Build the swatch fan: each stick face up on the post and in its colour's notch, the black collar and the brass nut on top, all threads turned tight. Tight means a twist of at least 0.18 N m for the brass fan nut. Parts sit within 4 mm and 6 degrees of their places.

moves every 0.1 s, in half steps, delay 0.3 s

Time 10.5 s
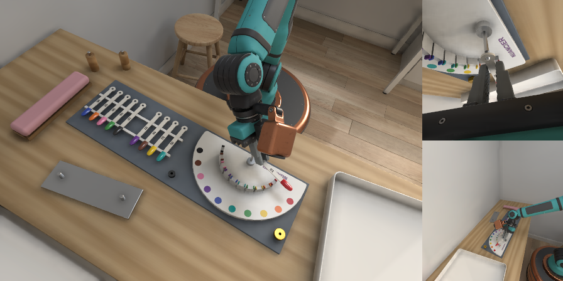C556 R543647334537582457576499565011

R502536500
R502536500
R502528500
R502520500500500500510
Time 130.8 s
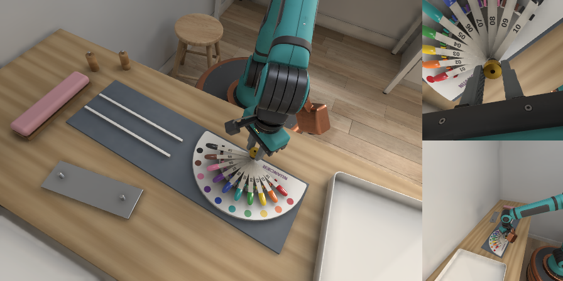C556 R538646339500600500448500586026

R500498502498650500500
R501498502498650501500
R501498502498650501500
R501498501499650501500
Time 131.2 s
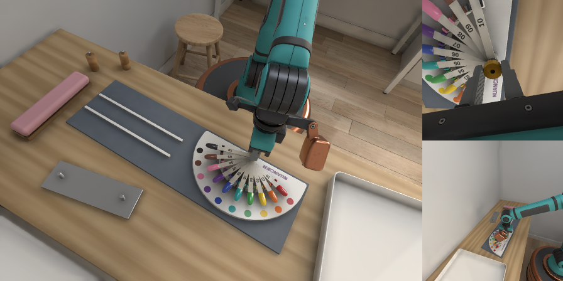C556 R538646339500600501536499593026

R500498500499650502500
R500498500499650502500
R500498500500650502500
R500498500500650502500
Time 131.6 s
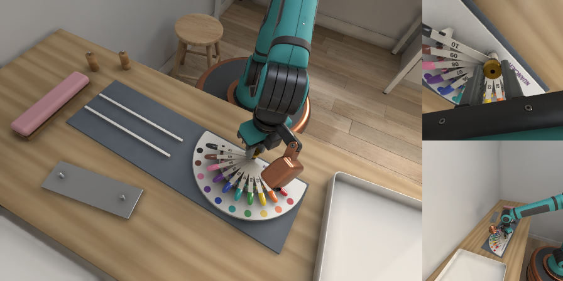C556 R538646339500600500593500538026

R500498502500650502500
R500498500501650502500
R500498500501650502500
R500498500501652501500
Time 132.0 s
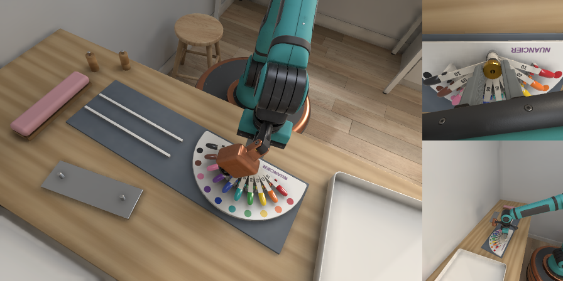C556 R538646339500600500591500459026

R499498502502652501500
R499498502500650500500
R500498502500650500500
R500498502500650500500
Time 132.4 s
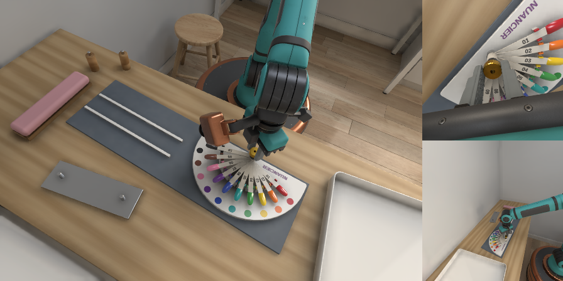C556 R538646339500600500532500405026

R501498502500650500500
R501498502500648500500
R501498502500644500500
R499498502500630500500
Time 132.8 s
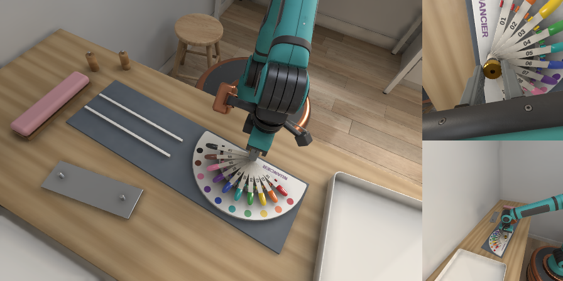C556 R538647339500600500453500412026

R499498502500602500500
R499498502500570500510
R500498502500540500500
hold
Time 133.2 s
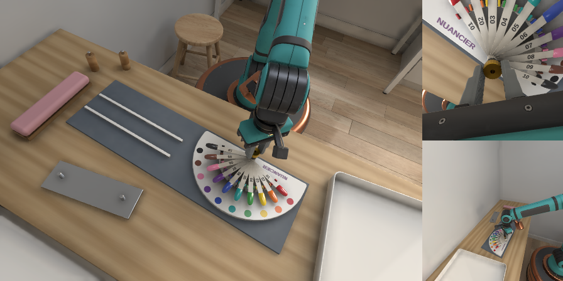C556 R538647339500600500407499462026

hold
hold
hold
R500498502500454500500
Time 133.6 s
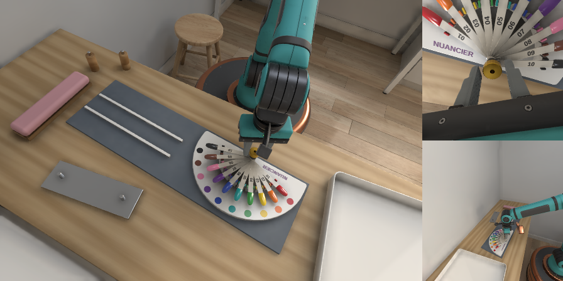C556 R537647339499600500400499501036

R500498502500408500500
R500498502500370500500
R502498500500356500500
R502498501500352500500
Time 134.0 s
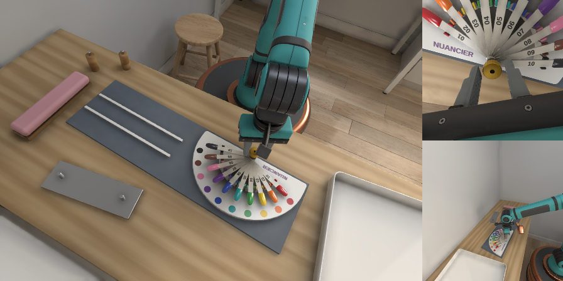C556 R537647339500600500400500499036

R502498501500350500500
R501498501500350500500
R500498503500350500500
R501498502500350500500
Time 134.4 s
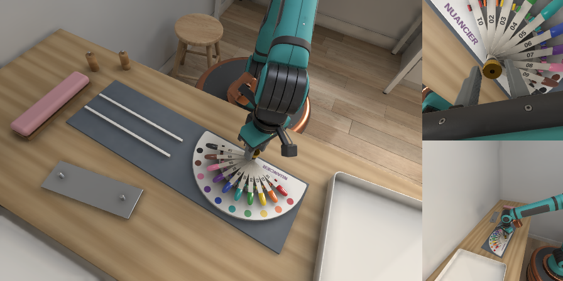C556 R538647339500600500426500433036

R500498502500350500500
R500498502498350500500
R500496502498350500500
R499496502498350499500
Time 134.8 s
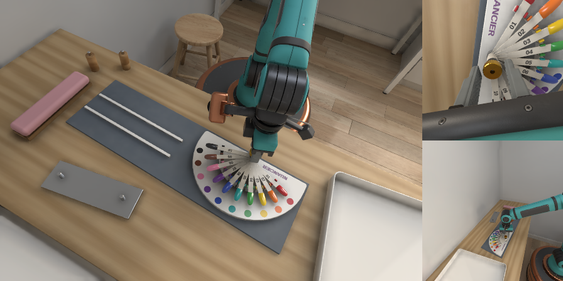C556 R538647339500600500498500400036

R501496503500350500500
R501498501500350500500
R501498502500350500500
R501498502499350498500
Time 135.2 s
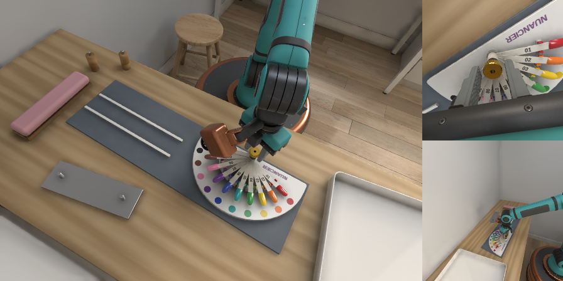C556 R537647339500600500572500430036

R500498502500350498500
R500498502500350498500
R500498502498350500500
R499498502498348499500
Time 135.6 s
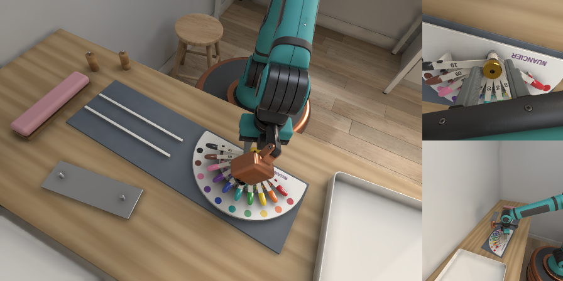C556 R538647339499600501600501504036

R499498502498348499500
R500498500502350499500
R500498500502350499500
R501498502502350499500
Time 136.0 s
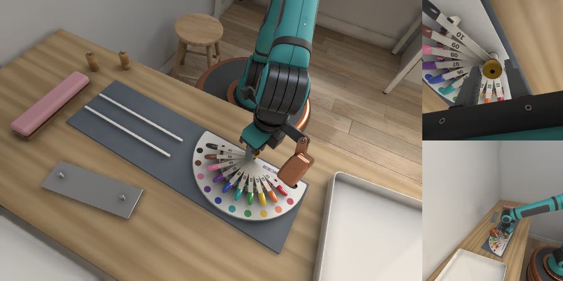C556 R538647339499600500566501576036

R500498502500350500500
R500498502500354500500
R502498501500358500500
R502498501500380500500
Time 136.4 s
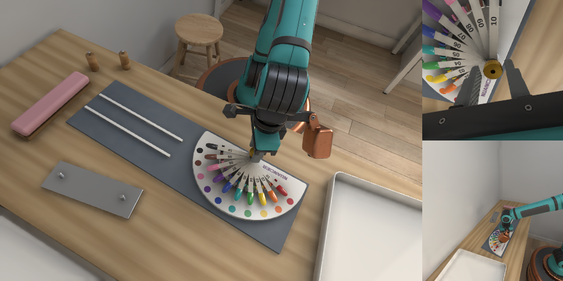C556 R537647339500600500490500599036

R502498501500410500481
R500498503500444500500
hold
hold
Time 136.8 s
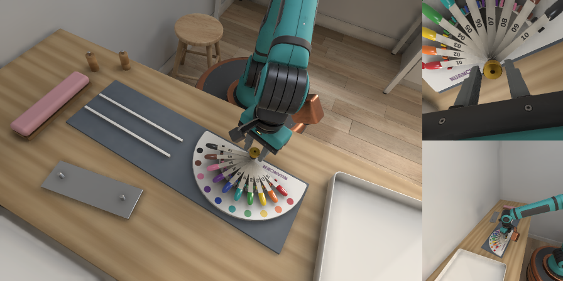C556 R538647339500600500423500564036

hold
R501498502501528502500
R501498502500572500500
R501498502500614500500
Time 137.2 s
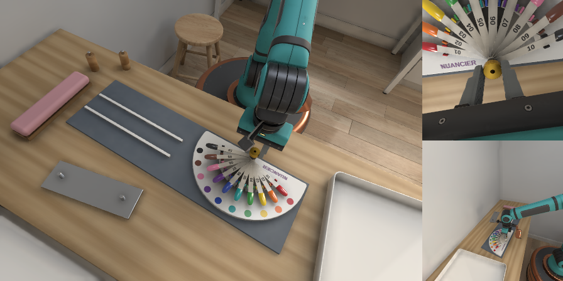C556 R538647339500600499410500544026

R501498502500638500500
R501498501500646500500
R500498503500648500500
R499498502500650500500
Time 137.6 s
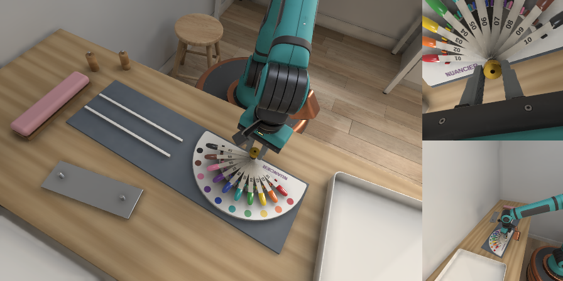C556 R538647339500600500426500567026

R500498502500650500500
R500498502500650500500
R500498502498650500500
R501498502498650501500
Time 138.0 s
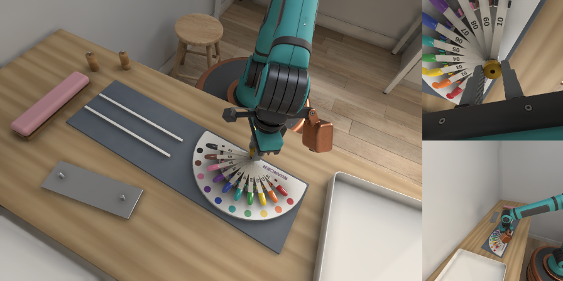C556 R538647339500600500496500600026

R501498502498650501500
R500498500499650501500
R500498500499650502500
R500498500499650502500
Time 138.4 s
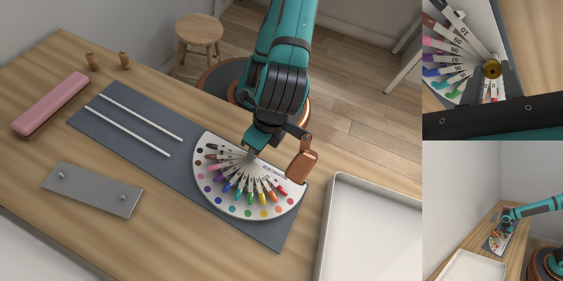C556 R538647339500600500570500571026

R500498502500650502500
R500498502500650502500
R500498502500650502500
R501498502501650502500
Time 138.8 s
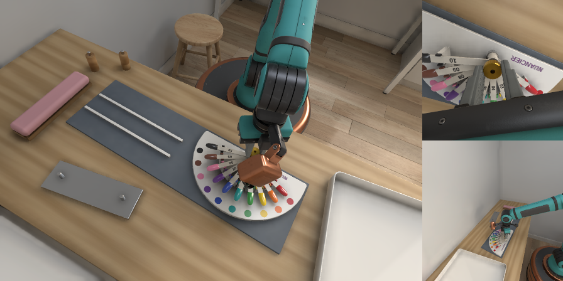C556 R538647339500600500600500498026

R501498502501650502500
R500498500500652500500
R499498502500652500500
R499498502500650500500
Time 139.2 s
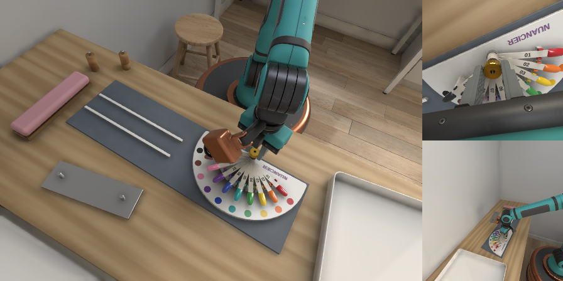C556 R538647339500600500567500426026

R500498502500650500500
R500498502500650500500
R501498502500650500500
R501498502500648500500
